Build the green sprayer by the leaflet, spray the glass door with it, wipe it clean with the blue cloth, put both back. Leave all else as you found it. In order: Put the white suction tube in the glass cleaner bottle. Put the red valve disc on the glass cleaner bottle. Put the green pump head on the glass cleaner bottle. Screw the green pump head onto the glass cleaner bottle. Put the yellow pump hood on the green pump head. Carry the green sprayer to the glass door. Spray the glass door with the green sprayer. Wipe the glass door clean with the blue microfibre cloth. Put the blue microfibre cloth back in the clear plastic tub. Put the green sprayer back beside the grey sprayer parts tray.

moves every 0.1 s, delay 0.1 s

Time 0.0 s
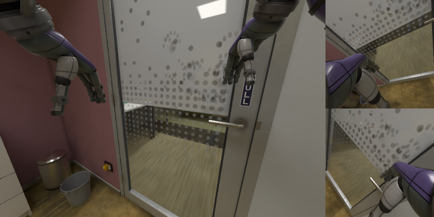C515 R552500329500600500512500599096t515488623i521606624m504606625r487607622e589501265 L454513312500600500488500401096t515512623i521394624m504394625r487393622e395512271 E507514

hold
R500498500 L500498500
R500493499e499495500 L500494499e503499505
R500487499e499489499 L500488499e505496508
R500481499e498483498 L500482499e505491508
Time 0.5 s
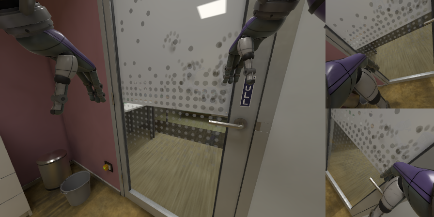C515 R552500330500600500512500599096t515488623i521606624m504606625r487607622e589502266 L454513313500600500488500401096t515512623i521394624m504394625r487393622e396513272 E507514

R500478499e497480498 L500478499e506486506
R500473499501500500500e495476497 L500473500e507482506
R500474500e495476497 L500474500501500500500e506480503
R500477500e496479498 L500477500e503481500
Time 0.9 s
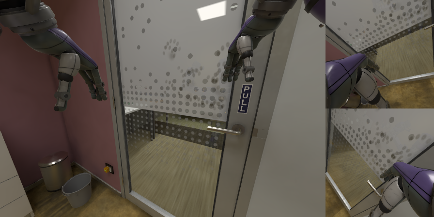C515 R552498331500600501512499599096t515488623i521606624m504606625r487607622e588502267 L455511314500600500488500401096t515512623i521394624m504394625r487393622e399516277 E507514

R499479500e496479498 L500478500e502480499
R500480500e497480498 L500480500e502481499
R500481500e498481498 L500481500e501481498
R500480500e497480498 L500480500e501480498
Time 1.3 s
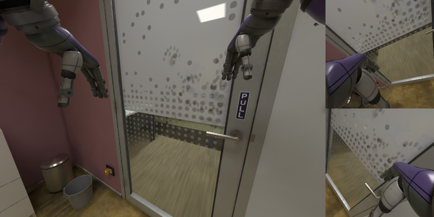C515 R552497333500600501512499599096t515488623i521606624m504606625r487607622e586501268 L455510316500600501488501401096t515512623i521394624m504394625r487393622e400516278 E507514

R500479500e497479498 L500480500e501480498
R500480500e498479498 L500480500e501480498
R500479500e498479498 L500479500e501480498
R500478500e497478497 L500478500e502479499
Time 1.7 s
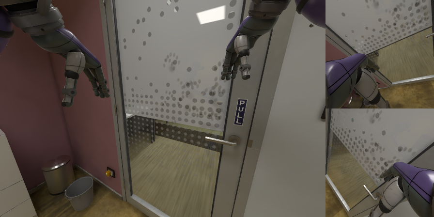C515 R552497335500600501512499599096t515488623i521606624m504606625r487607622e585501268 L455510318500600501488501401096t515512623i521394624m504394625r487393622e401516279 E507514

R500479500e498479497 L500479499e501480498
R500478500e498478497 L500479500e501479498
R500477499e498477497 L500478500e501478498
R500476499e497475496 L500476500e502477498
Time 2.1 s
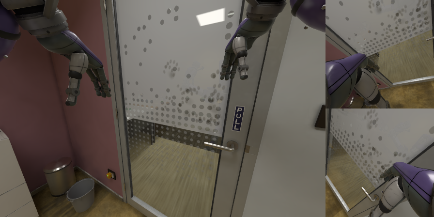C515 R553497337500600501512499599096t515488623i521606624m504606625r487607622e584501270 L455510320500600501488501401096t515512623i521394624m504394625r487393622e402517281 E507514

R500479500e498477496 L500478500e502479498
R500480501e498477496 L500479500e502480498
R500483502e499479496 L500482501e500481497
R500488502e501482497 L500488502e499485497
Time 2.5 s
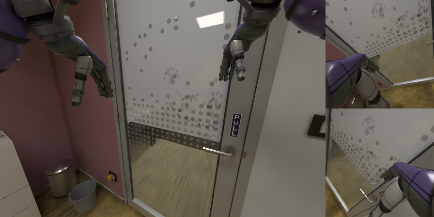C515 R553498340500600501512499599096t515488623i521606624m504606625r487607622e584501271 L456511323500600501488501401096t515512623i521394624m504394625r487393622e403518283 E507514

R500495502499500500500e501490499 L500495502499500500500e500492497
R501501502 L500500502
L500502501
hold
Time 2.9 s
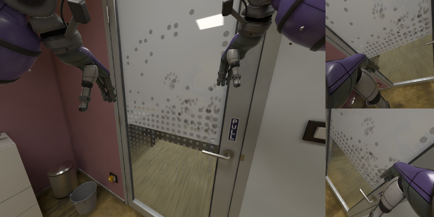C515 R553502343500600500512500599096t515488623i521606624m504606625r487607622e584502273 L456515326500600500488500401096t515512623i521394624m504394625r487393622e403519285 E507514

hold
R499498499
E499507
E494530
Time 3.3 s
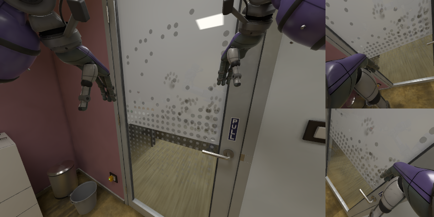C515 R553502343500600500512500599096t515488623i521606624m504606625r487607622e584502273 L456514326500600500488500401096t515512623i521394624m504394625r487393622e403519285 E507514

E487562
E480593
E477609
E478604
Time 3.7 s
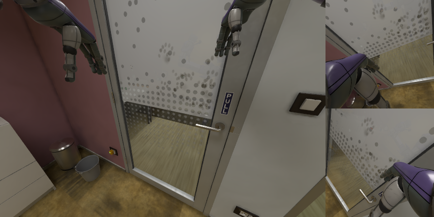C529 R547496346500600500507500600096t515488623i521606624m504606625r487607622e582496277 L451509324500600500493500400096t515512623i521394624m504394625r487393622e400513280 E504529

E484578
hold
hold
hold
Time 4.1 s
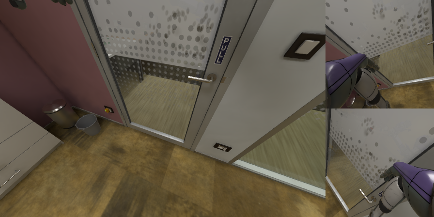C547 R540489351500600500501500600096t515488623i521606624m504606625r487607622e578489285 L445502323500600500499500400096t515512623i521394624m504394625r487393622e397507276 E500547

hold
hold
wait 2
B499500497
B497500488
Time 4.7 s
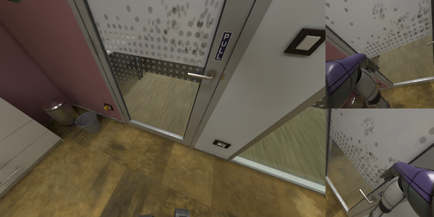C548 R539489351500600500500500600096t515488623i521606624m504606625r487607622e578489285 L445502323500600500499500400096t515512623i521394624m504394625r487393622e397506276 E500548

B494500475
B492501462
B489501450
B486501440
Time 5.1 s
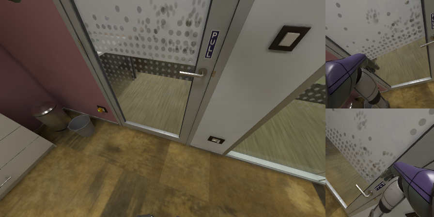C548 R539489351500600500500500600096t515488623i521606624m504606625r487607622e577489287 L445502323500600500499500400096t515512623i521394624m504394625r487393622e396506275 E500548

B484501430
B483502425
B482502421
B482502420
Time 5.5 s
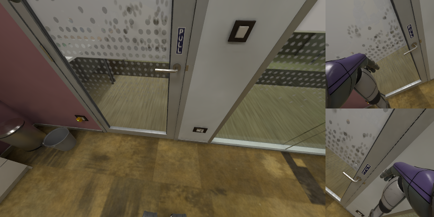C548 R539489351500600500500500600096t515488623i521606624m504606625r487607622e576489288 L445501323500600500499500400096t515512623i521394624m504394625r487393622e395506274 E500548

B482502421
B482502423
B484502431
B486502438
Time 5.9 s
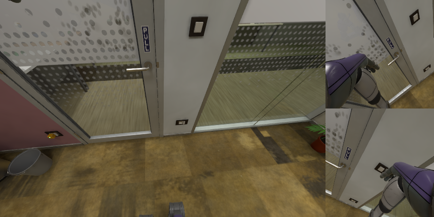C548 R539489351500600500500500600096t515488623i521606624m504606625r487607622e576489288 L445501323500600500499500400096t515512623i521394624m504394625r487393622e395506274 E500548

B489501448
B491501460
B494500473
B497500487
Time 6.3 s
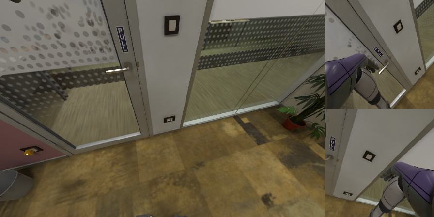C548 R539489351500600500500500600096t515488623i521606624m504606625r487607622e577489286 L445502323500600500500500400096t515512623i521394624m504394625r487393622e396506276 E500548

B499500493
B499499489
B499499478
B498498467
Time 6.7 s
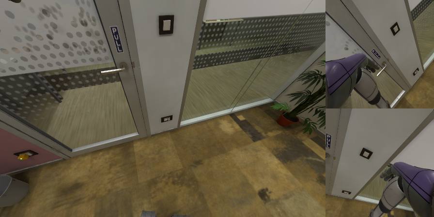C548 R539489351500600500500500600096t515488623i521606624m504606625r487607622e578489286 L445502323500600500499500400096t515512623i521394624m504394625r487393622e396506275 E500548

B497497457
B496496448
B495496439
B495496431
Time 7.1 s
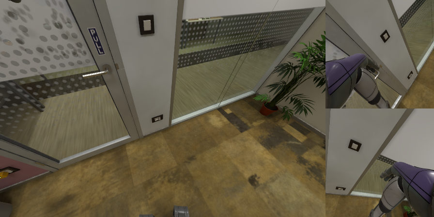C548 R539489351500600500500500600096t515488623i521606624m504606625r487607622e576489287 L445502323500600500499500400096t515512623i521394624m504394625r487393622e395506274 E500548

B494496426
B494496420
B494496418
B494495416
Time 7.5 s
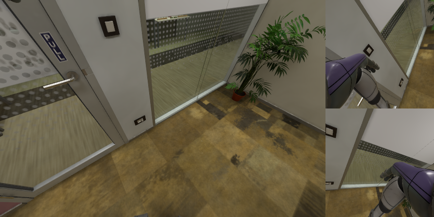C548 R539489351500600500500500600096t515488623i521606624m504606625r487607622e576489288 L445502323500600500499500400096t515512623i521394624m504394625r487393622e395506273 E500548

B494495415
B494495416
B494495420
B494496423
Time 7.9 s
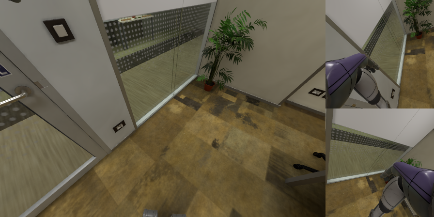C548 R539489351500600500500500600096t515488623i521606624m504606625r487607622e576489288 L445501323500600500499500400096t515512623i521394624m504394625r487393622e394506273 E500548

B495496428
B495496434
B496496443
B497497451
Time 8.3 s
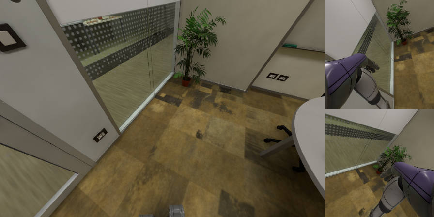C548 R539489351500600500500500600096t515488623i521606624m504606625r487607622e576489287 L445502323500600500500500400096t515512623i521394624m504394625r487393622e395506274 E500548

B497498461
B498499470
B499499481
hold
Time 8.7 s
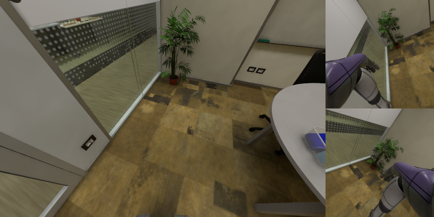C548 R539489351500600500500500600096t515488623i521606624m504606625r487607622e578489286 L445501323500600500500500400096t515512623i521394624m504394625r487393622e396506276 E500548

B500499494
B500500488
B500499477
B500499467
